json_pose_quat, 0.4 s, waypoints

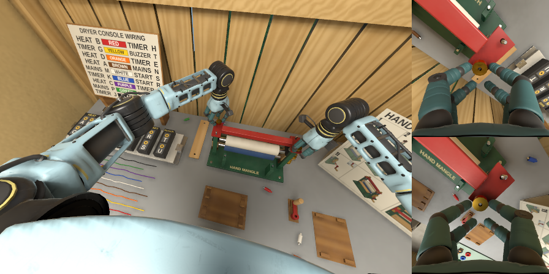R 484 -279 1019, 0 0 -100, 66 -75 0, 27, tips 18 -22 131, 19 22 131, -19 14 128, -19 -14 128. L 564 77 1019, 0 0 -100, -66 75 0, 28, tips 19 22 131, 19 -23 131, -19 -15 129, -19 15 129. Base. Camera 120 16 1549, 53 13 -84, 24 -97 0
{"right": {"position": [0.484, -0.279, 1.019], "rotation": [0.000, -0.935, -0.355, -0.001], "gripper": 0.027, "thumb": [0.018, -0.022, 0.131], "index": [0.019, 0.022, 0.131], "middle": [-0.019, 0.014, 0.128], "ring": [-0.019, -0.014, 0.128]}, "left": {"position": [0.564, 0.077, 1.019], "rotation": [0.001, 0.353, -0.936, 0.000], "gripper": 0.028, "thumb": [0.019, 0.022, 0.131], "index": [0.019, -0.023, 0.131], "middle": [-0.019, -0.015, 0.129], "ring": [-0.019, 0.015, 0.129]}, "base": [0.000, 0.000, 0.000]}

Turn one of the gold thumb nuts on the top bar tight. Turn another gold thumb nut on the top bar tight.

{"right": {"position": [0.501, -0.284, 1.019], "rotation": [0.002, -0.630, -0.776, 0.001], "gripper": 0.020, "thumb": [0.018, -0.018, 0.131], "index": [0.019, 0.018, 0.131], "middle": [-0.019, 0.017, 0.131], "ring": [-0.019, -0.018, 0.131]}, "left": {"position": [0.547, 0.083, 1.018], "rotation": [0.001, 0.775, -0.632, -0.001], "gripper": 0.022, "thumb": [0.019, 0.019, 0.130], "index": [0.019, -0.017, 0.130], "middle": [-0.019, -0.016, 0.130], "ring": [-0.019, 0.016, 0.130]}}
